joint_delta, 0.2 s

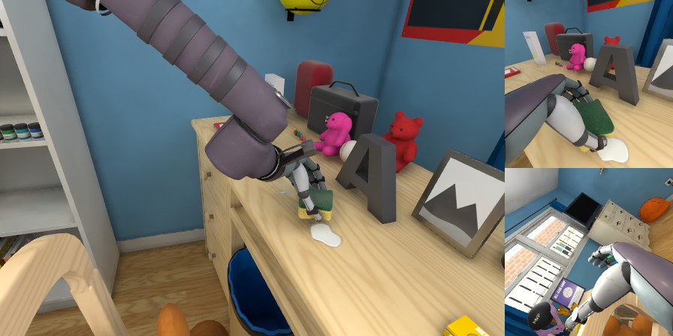R joints -82 83 -54 139 29 -82 137, 541 28 995, 55 82 15, 83 -56 1, 114, tips 15 -24 137, 21 109 141, 4 109 141, -13 110 136, -28 111 118. L joints 24 38 -17 81 86 -33 -25, 589 688 810, 51 27 -82, 28 -95 -14, 71, tips 16 4 140, 21 -81 141, 4 -82 141, -12 -87 136, -28 -77 121. Torso joints 449. Camera 702 207 1146, -43 76 -49, 86 50 2

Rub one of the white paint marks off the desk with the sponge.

L499501500500497502502484t499497500i500503499m500502499r500501500l500499500
